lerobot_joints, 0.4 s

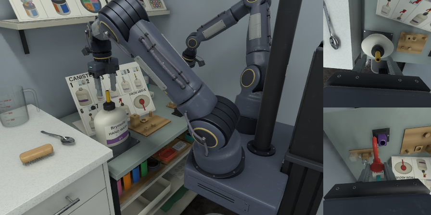R joints 32 20 27 108 -45 39 24, 487 -313 193, 32 -3 -95, 7 100 -1, 36. L joints 2 36 24 77 -34 79 -154, 533 159 271, 0 0 -100, -2 -100 0, 58. Torso joints 528. Base. Camera -151 708 599, 54 -72 -43, -80 -60 -2
{"right_j1.pos": 31.8, "right_j2.pos": 20.1, "right_j3.pos": 26.5, "right_j4.pos": 108.0, "right_j5.pos": -44.6, "right_j6.pos": 38.9, "right_j7.pos": 23.8, "right_grip.pos": 33, "left_j1.pos": 2.3, "left_j2.pos": 36.0, "left_j3.pos": 24.4, "left_j4.pos": 76.5, "left_j5.pos": -33.7, "left_j6.pos": 78.9, "left_j7.pos": -153.5, "left_grip.pos": 52, "t1.pos": 527.7, "forward.pos": 0.0, "left.pos": 0.0, "turn_left.pos": 0.0}

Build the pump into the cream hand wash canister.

{"right_j1.pos": 18.7, "right_j2.pos": 20.5, "right_j3.pos": 30.8, "right_j4.pos": 105.8, "right_j5.pos": -46.8, "right_j6.pos": 49.2, "right_j7.pos": 38.7, "right_grip.pos": 0, "left_j1.pos": 6.4, "left_j2.pos": 29.7, "left_j3.pos": 21.7, "left_j4.pos": 74.3, "left_j5.pos": -30.3, "left_j6.pos": 83.3, "left_j7.pos": -147.5, "left_grip.pos": 52, "t1.pos": 527.7, "forward.pos": 0.1, "left.pos": -0.2, "turn_left.pos": 0.0}
